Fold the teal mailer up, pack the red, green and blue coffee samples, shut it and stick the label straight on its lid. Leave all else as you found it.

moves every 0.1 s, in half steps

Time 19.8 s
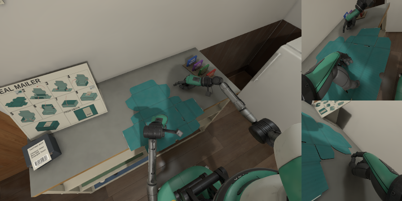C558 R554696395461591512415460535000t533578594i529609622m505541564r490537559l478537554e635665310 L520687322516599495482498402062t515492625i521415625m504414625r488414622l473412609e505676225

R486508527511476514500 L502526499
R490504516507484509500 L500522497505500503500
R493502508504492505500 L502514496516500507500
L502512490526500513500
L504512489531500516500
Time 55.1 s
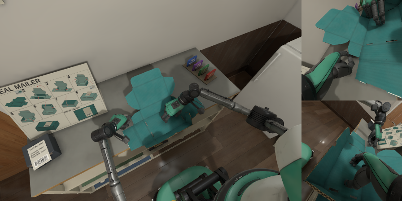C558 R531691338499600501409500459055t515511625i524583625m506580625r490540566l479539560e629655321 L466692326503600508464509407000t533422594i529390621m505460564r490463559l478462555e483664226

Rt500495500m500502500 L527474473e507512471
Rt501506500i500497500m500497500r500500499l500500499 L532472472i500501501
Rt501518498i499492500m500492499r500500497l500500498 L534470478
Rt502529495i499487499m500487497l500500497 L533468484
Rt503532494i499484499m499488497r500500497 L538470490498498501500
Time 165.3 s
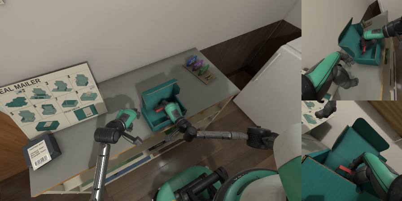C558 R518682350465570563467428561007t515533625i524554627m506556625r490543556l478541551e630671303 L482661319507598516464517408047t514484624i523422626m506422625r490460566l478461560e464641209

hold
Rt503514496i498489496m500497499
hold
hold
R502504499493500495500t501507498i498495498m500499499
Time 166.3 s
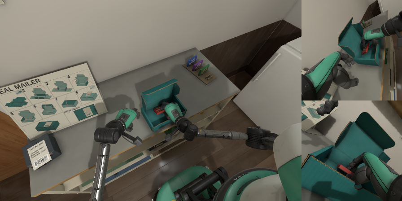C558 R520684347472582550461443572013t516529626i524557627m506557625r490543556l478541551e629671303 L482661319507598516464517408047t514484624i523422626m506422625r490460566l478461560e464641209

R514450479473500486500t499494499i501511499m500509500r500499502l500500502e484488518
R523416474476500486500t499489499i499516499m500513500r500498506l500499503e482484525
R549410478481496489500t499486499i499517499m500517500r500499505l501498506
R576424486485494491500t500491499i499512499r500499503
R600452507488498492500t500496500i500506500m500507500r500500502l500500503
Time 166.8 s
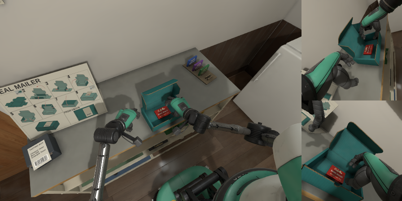C558 R530668341480592533454461580044t515516624i524575625m506576625r490541561l479539556e630668307 L482661319507598516464518408047t514484624i523422626m506422625r490460566l478461560e464641209

R609472528489502493500r500500502l500500502
R612486544489506493500r500500502e590476507
R608490552488506494500r500500502l501499502e590468507
R600490564487504493500r500500502
R590490577488502492500r500500502
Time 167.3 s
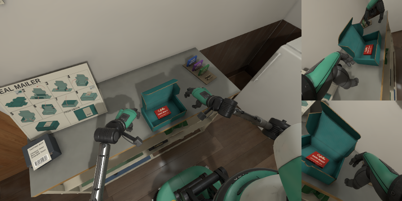C558 R557664352486596524454472584047t515515625i524578626m506578625r490541564l479539559e651662309 L482661319507598516464518408047t514484624i523422626m506422625r490460566l478461560e464641209

R581492589488500492500
R572496596489498493500r500499501
R555498604489496493500
R539498612489494493500
R525500618491492495500
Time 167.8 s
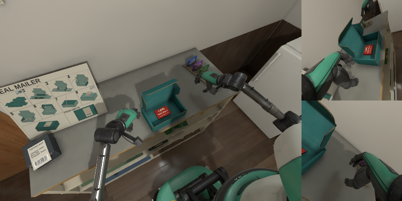C558 R573663376492599514450484585047t515515625i524578626m506578625r490540566l479539559e659653314 L482661319507598516464517408047t514484624i523422626m506422625r490460566l478461560e464641209

R519500620492488496500 L500500500
R515502618493488495500
R518502619495488497500
R526506615496490495500
R537508611498492497500
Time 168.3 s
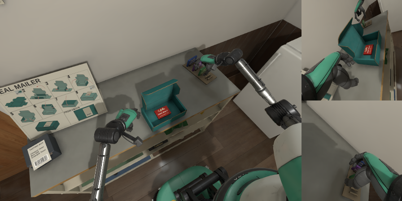C558 R577664406495600506441492580047t515515625i524578626m506578625r490540566l479539559e648646325 L482661319507598516464517408047t514484624i523422626m506422625r490460566l478461560e464641209

R556520599
R569532583
R570538562
R557536542
R532524521
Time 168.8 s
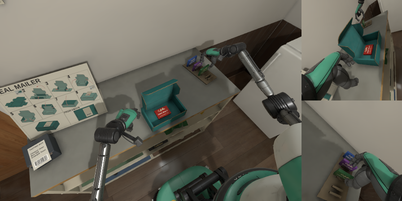C558 R592671425495600505439493579047t515515625i524578626m506578625r490540566l479539559e643640329 L482661319507598516464517408047t514484624i523422626m506422625r490460566l478461560e464641209

R511510507
hold
hold
R500500500
hold
hold
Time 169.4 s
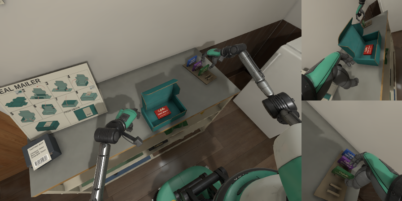C558 R593672426496600506439493579047t515515625i524578626m506578625r490540566l479539559e643640329 L482661319507598516464517408047t514484624i523422626m506422625r490460566l478461560e464641209

R499510498t500505500i500495500m500495500
R499518498
R499526498t500505500i500495500
R497524500500498500500t500505500i500494500m500495500
R499526498t500504500i500495500
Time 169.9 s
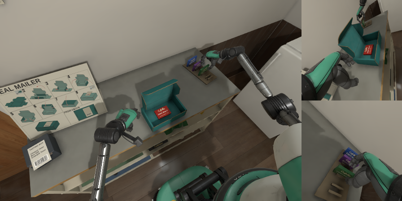C558 R593677426496600506439493579036t515521625i524572626m506572625r490540566l479539559e643642329 L482661319507598516464517408047t514484624i523422626m506422625r490460566l478461560e464641209

R499524498t500504500i500494500m500495500
R500516500t500505500i500494500m500495500
Rt500505500i500494500m500495500
Rt500505500i500494500m500495500
Rt500505500i500494500m500495500
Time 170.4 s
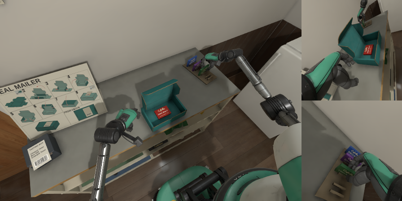C558 R593680426496600506438493578020t515528625i524562626m506564625r490540566l479539559e642643328 L482661319507598516464517408047t514484624i523422626m506422625r490460566l478461560e464641209

Rt500505500i500494500m500495500
Rt500505500i500494500m500495500
Rt500505500i500494500m500495500
Rt499501499i500498499m500495500
Rm500495500
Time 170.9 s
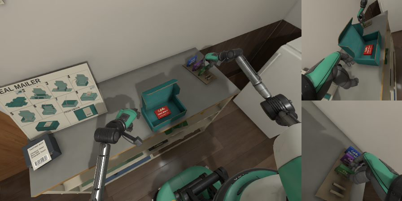C558 R593680426496600506439493579010t515532625i524556626m506557625r490540566l479539559e643643328 L482661319507598516464517408047t514484624i523422626m506422625r490460566l478461560e464641209

R500496500t500505499i499496499m500500499
R500470500t501510498i499494499m500499499r500500499
R499442496500502500500t501515497i499492499m500497498r500500497l500500498
R491418482503506500500t501515496i498491497m500495498l501500497
R478418463504512502500t501513496m499494497r500500497
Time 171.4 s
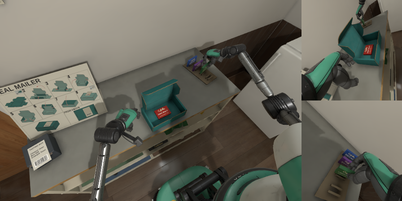C558 R592671425496600507440492580007t515534625i525555627m507557626r490540564l479539557e644641329 L482661319507598516464517408047t514484624i523422626m506422625r490460566l478461560e464641209

R461434439505518503500t502513496r500500497l501501497
R448460416507522505500r500500497
R444482401508516507500e541532465
R448490396508508507500r500501497l500500498
R453496394508502507500
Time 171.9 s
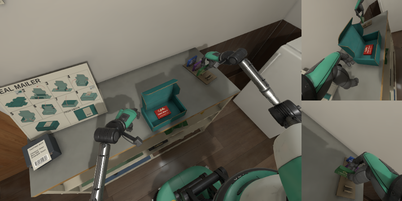C558 R581660405493599514452484586007t514534625i524555626m506557625r490540560l479540554e654647322 L482661319507598516464517408047t514484624i523422626m506422625r490460566l478461560e464641209

R458498390508500507500
R463500389508500504500i498493497r500501498l500501498
R464500391508500504500
R463502389508498504500
R461502390507498505500t503514496r500501499l500501499
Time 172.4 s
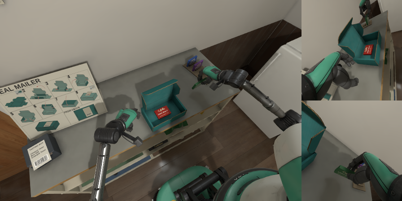C558 R572660378489597523454475585007t515534625i524555626m506557625r490541557l479541552e660653313 L482661319507598516464517408047t514484624i523422626m506422625r490460566l478461560e464641209

R453502394508500507500
R444502401509500505500
R429502411509500505500r499501499
R416502424509498505500
R408502436509498505500e418530504
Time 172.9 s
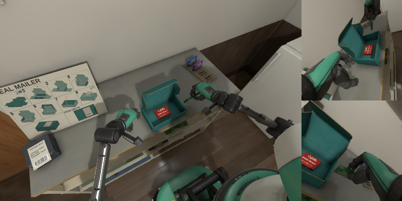C558 R556660354483594530455465582007t515534625i524555626m506557625r490543556l478541551e652662309 L482661319507598516464517408047t514484624i523422626m506422625r490460566l478461560e464641209

R402504445509500505500e410526506
R397506452509500505500e404522502
R398508459508500504500e405518497
R409506470508498504500e419510495
R428504481505498503500e438504496
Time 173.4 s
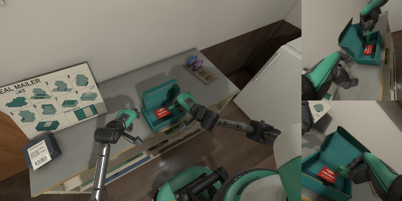C558 R532661342480590538456457579007t515534625i524555626m506557625r490543556l478541551e629667309 L482661319507598516464517408047t514484624i523422626m506422625r490460566l478461560e464641209

R458502490
hold
hold
hold
hold
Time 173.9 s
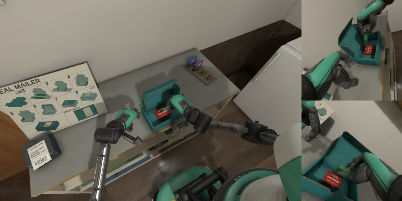C558 R526661341479590538457456579007t515534625i524555626m506557625r490543556l478541551e624667308 L482661319507598516464517408047t514484624i523422626m506422625r490460566l478461560e464641209

R487514513509500505500
R475528523519500511500
R470544527526500513500
R473550524528500516500
R482554519531500516500
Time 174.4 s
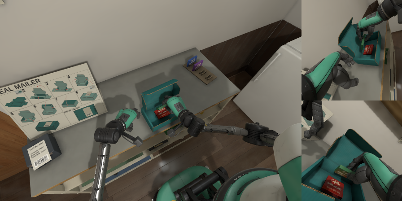C558 R521669346472581552461441571007t515534625i524555626m506557625r490543556l478541551e627669306 L482661319507598516464517408047t514484624i523422626m506422625r490460566l478461560e464641209

R492554512531498516500e524510486
R497548505526498513500e521506488
R498540501519498511500e512506490
R500532500512500508500e505504491
R500528500508500507500
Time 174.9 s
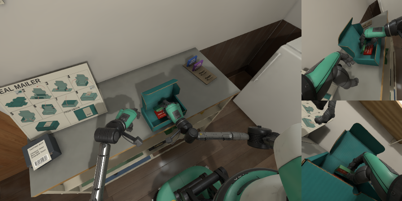C558 R519679349464566566468425557007t515534625i524555626m506557625r490543556l478541551e631671303 L482661319507598516464517408047t514484624i523422626m506422625r490460566l478461560e464641209

R500516500
hold
hold
R498498504487502493500t502510497i499494498m500496498 L502494470498508501500
R498498507475502484500t501503499i500498499m500499499 L504490441497516502500
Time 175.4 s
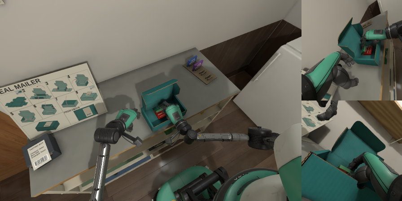C558 R519682349464566565469425559008t515534625i524555626m506557625r490543556l478541551e631671302 L482661317507599516462517409047t514484624i523422626m506422625r490460566l478461560e464640208

R502496499469500484500t500499500i500501500m500501500 L503486413495524504500
R507498489472500484500t500499500i500501500m500502500 L505486404494528502500
R507494487477500488500t500499500i499502500m500503500 L506488411494526502500
R506490488481500489500t500498500i499502500m500503500 L505490427494520502500
R505490491484500493500t500495499i500507499m500506500r500499501l500499501 L507490438494518502500e505460455
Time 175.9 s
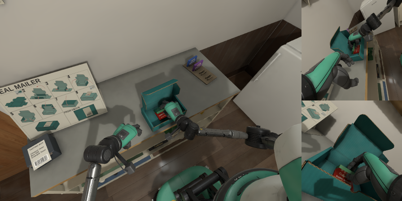C558 R520682347473583549460445573013t515531625i524558626m506560625r490543556l478541551e628670304 L483658296506599511445512418047t514484624i523422626m506422625r490460566l478461560e463624190

R510470487483500491500t500491499i500512499m500510500r500497503 L508490440494520502500e518522465
R515438480480500488500t500487499i500516499m500515500r500498506l501498505 L506492437496520501500
R535420477480498488500t500488500i500514500m500513501r500499504l501499504e496482524 L501494450496514501500
R564430477483494491500t500493500r500500503 L500498472
R590448487485494491500r500500502l500500502
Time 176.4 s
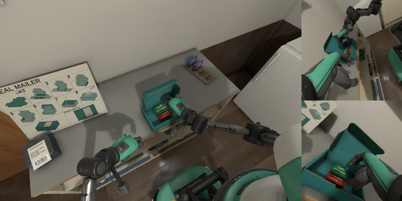C558 R528668341480592535454460579045t515516624i524576625m506576626r490540561l478540555e628668307 L484656284506600507435509425047t514484624i523422626m506422625r490460566l478461560e467631184

R600456497483498491500
R601460504480502488500r500500502l500500502
R600464510476504486500r500500502 L500500500500500500500
R601470517472506484500r500500502l501500502
R604476524471508483500r500500502e541476516
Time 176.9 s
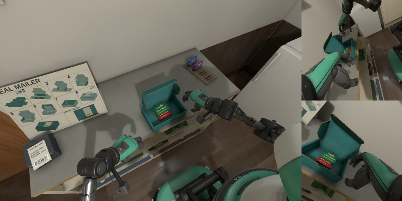C558 R553659342490598517451480585047t515516624i524577625m506577626r490540564l478539558e641665310 L484656283506600507435509425047t514484624i523422626m506422625r490460566l478461560e467631184

R594484527472508484500r500500502e534478517
R577490526476508486500l500500501e526482513
R548496518484506490500
R520496509493504495500
hold
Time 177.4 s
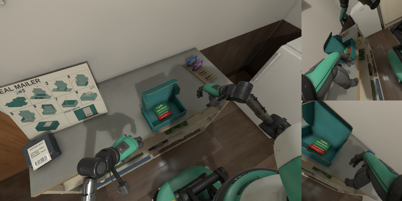C558 R569657346500600501454499589047t515516624i524577625m506577626r490540566l478539559e647661312 L485656284506600506435509425047t514484624i523422626m506422625r490460566l478461560e467631184

R501500502
hold
B501499500
B505491501
R500500500 B512477501
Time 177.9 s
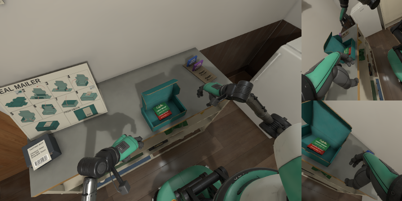C558 R570656347500600501455499589047t515516624i524577625m506577626r490540566l478539559e647661313 L485657284506600507435509425047t514484624i523422626m506422625r490460566l478461560e468631185

B519462502
L509498511 B523454502
B524453503
B521460502
B514473502
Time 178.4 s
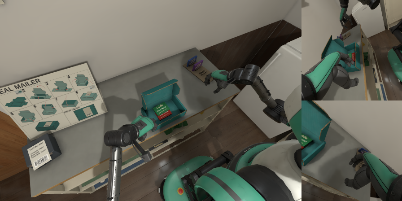C558 R584657369500600500454500589047t515516624i524577625m506577626r490540566l478539559e660661333 L500656305505600506435508424047t514484624i523422626m506422625r490460566l478461560e482631203

B506489501
hold
hold
hold
hold
